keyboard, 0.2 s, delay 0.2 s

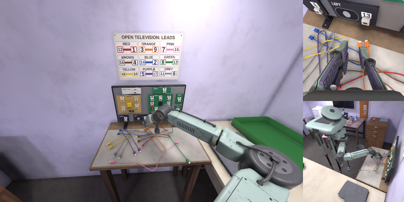R -34 467 561, -41 75 53, 89 19 42, 22. Base. Head -3 27. Camera 566, 0 45 89, 100 0 0

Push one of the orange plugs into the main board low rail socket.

> a1 f10 w4
